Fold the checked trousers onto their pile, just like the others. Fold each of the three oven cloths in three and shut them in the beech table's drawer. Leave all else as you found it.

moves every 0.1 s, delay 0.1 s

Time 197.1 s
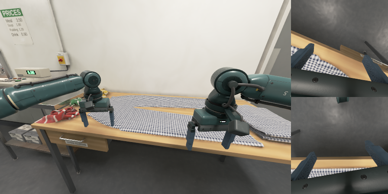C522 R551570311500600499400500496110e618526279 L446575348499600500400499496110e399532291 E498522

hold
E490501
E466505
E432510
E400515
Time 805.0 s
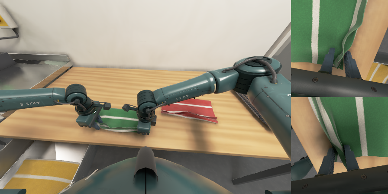C543 R501616312496600507513493599020e573537311 L442615320505600505486506401020e379538278 E500543

R501503503501500499496 L499503502501500500496
R501503503 L499503503
R501502503501500500492 L499504503501499500492
R501503504501500500492 L500503504500499500492
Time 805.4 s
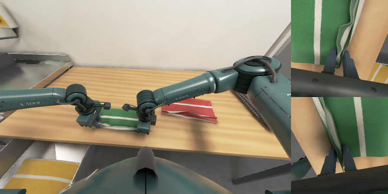C543 R501616313497600508513492599012e573537311 L442615321505600507486508401013e379539278 E500543

R501503504 L500504503500500500495
R501503503500500499495 L499504503500500500495
L499503501500500500495
hold
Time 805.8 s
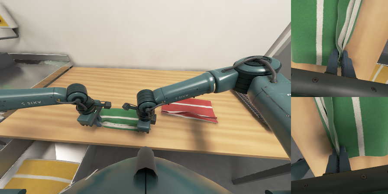C543 R501616314497600509513491599003e573537311 L443614322505600508487508401006e380539279 E500543

hold
hold
hold
R502498501499500500500 L499499501499500500490
R502493502 L499494502
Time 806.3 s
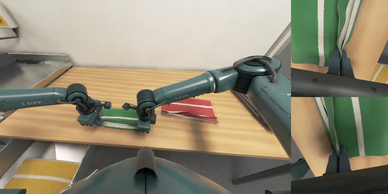C543 R501616314497600509513491599003e573537311 L443614322505600508486508401004e380539279 E500543

R501487502499500500500 L499487504
R501483503499500499500 L499483504499499501500
R500481504498500499500 L501481504
R500481504 L501481504499500500500
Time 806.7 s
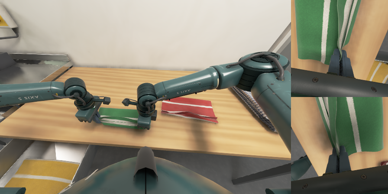C543 R501610315497600508513493599003e574534310 L443609323505600506487507401004e380537278 E500543

R500485503499500500500 L500485503499500500500
R500489502 L500490502
hold
hold
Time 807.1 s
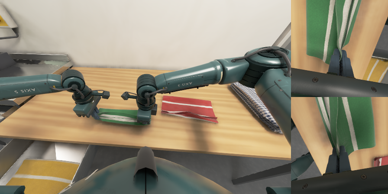C543 R501604316497600506513494599003e575531310 L443603324505600505487506401004e380535279 E500543

L500500500
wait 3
R500494504 L500494504e502493502
R500487508500499500500 L500487508
R500480512501499500500 L501480512501500500500
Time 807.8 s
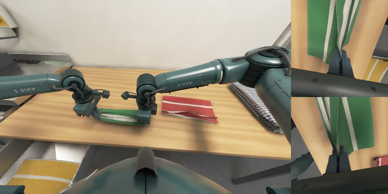C543 R501603317497600506513494599003e575531310 L443602325505600505487506401004e380534279 E500543

R501475514 L502475514
R501472514501499500500 L503472513501500500500
R503472512501499500500 L503472510
R504471510502499500500 L504471506502499500500
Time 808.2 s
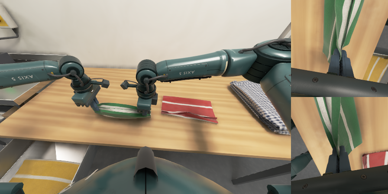C543 R501593323497600507512493599003e576526309 L444592330505600506487507401004e382530281 E500543

R505469509503499500500 L506469504503498500500
R507470507503498500500e507482494 L507470503
R510471506502498500500 L509471503502498500500
R514477504502498499500 L512477501502497500500
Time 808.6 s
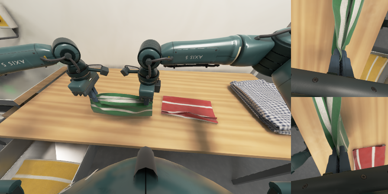C543 R503581326497599511510490599003e578520307 L446579332505599509489510401004e384526282 E500543

R517483501502497499500 L516483498502497500500
R523488498502497500500 L522487492503497500500
R528491495502497500500 L527491487503497500500
R530495495502497500500 L529495487502497500500e514488510
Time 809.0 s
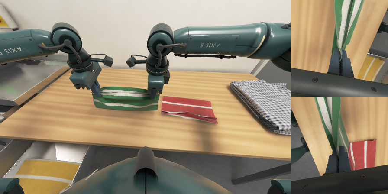C543 R511573327497599513506487599003e585517303 L453571331505599513493513401004e387522284 E500543

R530498495501497499500 L529498488500497500500
R529500495500497499500 L528500489500497500500
R528500495500497500500 L527500490
R523500496500498500500 L522500492500498500500
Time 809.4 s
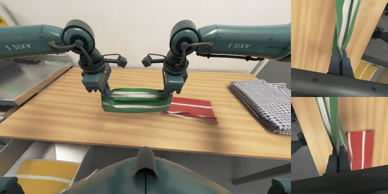C543 R523571325496599515502485599003e597517298 L465570326504599514497515401004e394517289 E500543

R516501497 L516500494
R507501499
R502500500 L502501499
hold
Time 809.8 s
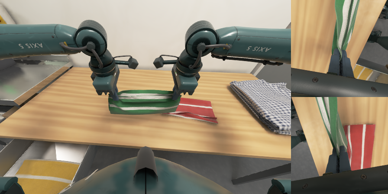C543 R530571323496599515500485599003e604519294 L472570323504599514499514401004e399516293 E500543

L500500500
hold
hold
L499499501
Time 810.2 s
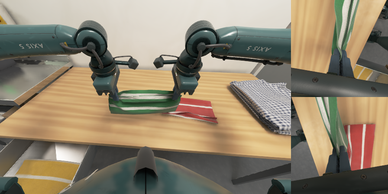C543 R530571323496599515500485599003e604519294 L472570323504599514499514401004e399516293 E500543

hold
L500500501
hold
hold
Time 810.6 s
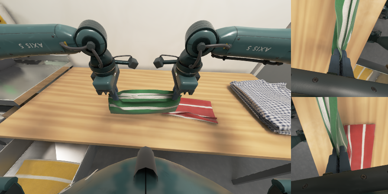C543 R530571323496599515500485599003e604519294 L472570323504599514499514401004e399516293 E500543

hold
hold
hold
hold
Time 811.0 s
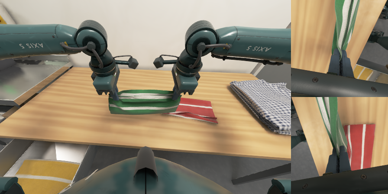C543 R530571323496599515500485599003e604519294 L472570324504599514499514401004e399516293 E500543

B493500498
B480501496
B464502493
B452503491
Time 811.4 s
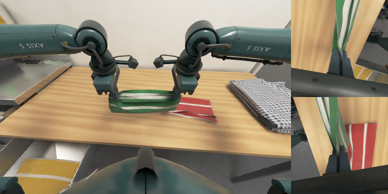C544 R530572323496599514500486599003e604519293 L472570323504599514499514401004e399516292 E500543

B444503489
B441503488
B441504488
B446504489
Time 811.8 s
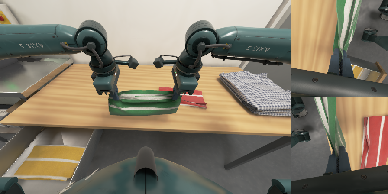C544 R530571323496599515500485599003e604519294 L472570323504599514499514401004e399516293 E500543

B454503491
B466501493
B481501496
hold
